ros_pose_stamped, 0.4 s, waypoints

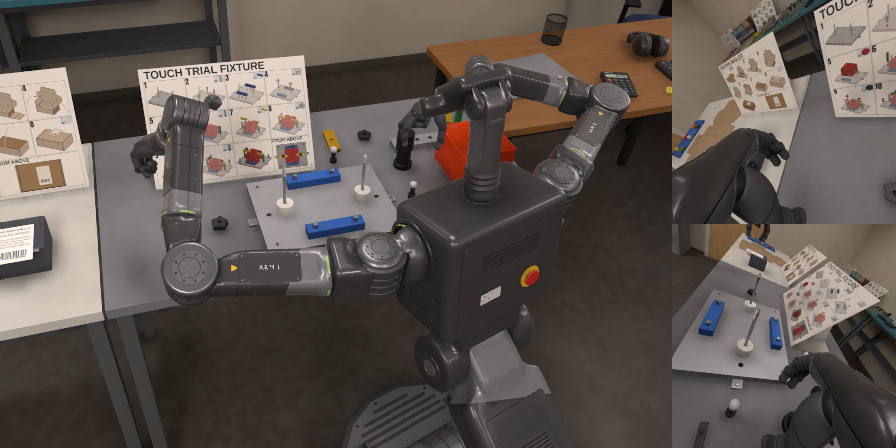R 437 -190 135, -10 16 -98, 64 76 5, 66, tips 15 6 124, 24 87 126, 6 87 126, -10 41 65, -21 39 58. L 523 450 213, 0 0 -100, -89 -45 0, 61, tips 15 -9 125, 24 -85 125, 6 -84 126, -10 -41 66, -22 -40 59. Base. Camera -594 756 1084, 62 -42 -67, -53 -85 4
right_pose: {position: {x: 0.4370, y: -0.1898, z: 0.1348}, orientation: {x: -0.338, y: -0.936, z: -0.056, w: 0.076}}
right_gripper: {position: 0.0658}
right_thumb: {thumb_x: 0.0148, thumb_y: 0.0060, thumb_z: 0.1242}
right_index: {index_x: 0.0241, index_y: 0.0866, index_z: 0.1256}
right_middle: {middle_x: 0.0058, middle_y: 0.0871, middle_z: 0.1256}
right_ring: {ring_x: -0.0096, ring_y: 0.0411, ring_z: 0.0648}
right_little: {little_x: -0.0212, little_y: 0.0393, little_z: 0.0579}
left_pose: {position: {x: 0.5231, y: 0.4497, z: 0.2128}, orientation: {x: 0.852, y: -0.523, z: -0.001, w: 0.000}}
left_gripper: {position: 0.0606}
left_thumb: {thumb_x: 0.0149, thumb_y: -0.0088, thumb_z: 0.1248}
left_index: {index_x: 0.0237, index_y: -0.0847, index_z: 0.1251}
left_middle: {middle_x: 0.0059, middle_y: -0.0841, middle_z: 0.1257}
left_ring: {ring_x: -0.0100, ring_y: -0.0407, ring_z: 0.0664}
left_little: {little_x: -0.0217, little_y: -0.0396, little_z: 0.0591}
base: {forward: 0.0000, left: 0.0000, turn_left: 0.000}

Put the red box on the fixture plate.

right_pose: {position: {x: 0.4292, y: -0.3123, z: 0.1381}, orientation: {x: -0.129, y: -0.992, z: -0.005, w: 0.005}}
right_gripper: {position: 0.0659}
right_thumb: {thumb_x: 0.0149, thumb_y: 0.0061, thumb_z: 0.1242}
right_index: {index_x: 0.0241, index_y: 0.0876, index_z: 0.1256}
right_middle: {middle_x: 0.0058, middle_y: 0.0866, middle_z: 0.1254}
right_ring: {ring_x: -0.0096, ring_y: 0.0406, ring_z: 0.0662}
right_little: {little_x: -0.0217, little_y: 0.0394, little_z: 0.0593}
left_pose: {position: {x: 0.5232, y: 0.4492, z: 0.2130}, orientation: {x: 0.853, y: -0.523, z: -0.001, w: 0.000}}
left_gripper: {position: 0.0602}
left_thumb: {thumb_x: 0.0151, thumb_y: -0.0082, thumb_z: 0.1248}
left_index: {index_x: 0.0237, index_y: -0.0847, index_z: 0.1250}
left_middle: {middle_x: 0.0058, middle_y: -0.0836, middle_z: 0.1257}
left_little: {little_x: -0.0217, little_y: -0.0397, little_z: 0.0591}
base: {forward: 0.0001, left: -0.0001, turn_left: 0.000}
